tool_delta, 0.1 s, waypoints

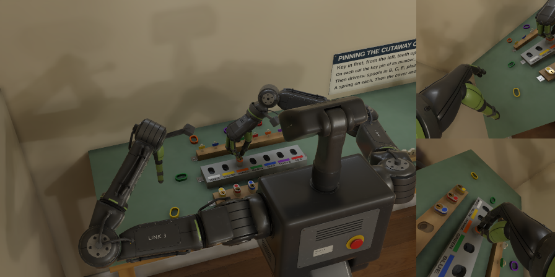R 65 1116 1309, 1 100 0, -96 1 -29, 0, tips 16 40 124, 23 55 125, 6 56 125, -10 40 66, -21 39 59. L -185 968 1090, 0 100 0, 29 0 -96, 96, tips 15 12 123, 24 -105 124, 6 -106 125, -10 -40 66, -21 -39 59. Base. Camera 1998, -2 63 78, 100 4 0

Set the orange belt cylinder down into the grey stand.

R500500520495500501503t500497501i500502501m500501501r500500500l500500501 L500501500500500500500t500500500i499500500m499500500r500500500l501500500 B499500500
